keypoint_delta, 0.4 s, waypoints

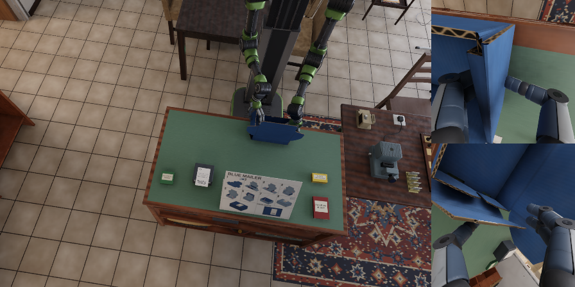R 341 1667 956, 11 77 -62, 55 -57 -61, 73, tips 0 -44 146, 12 46 146, -12 46 147. L 581 1788 934, -24 96 -13, 96 22 -14, 2, tips 0 9 124, 12 -11 128, -12 -11 129. Base. Camera 1797, 5 90 43, 100 -5 0

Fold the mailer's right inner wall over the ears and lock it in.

R530493497497502500472487482t500499500i500499500m500500500 L498510502497499502505501501t500486493i500514494m500515493 B500500500
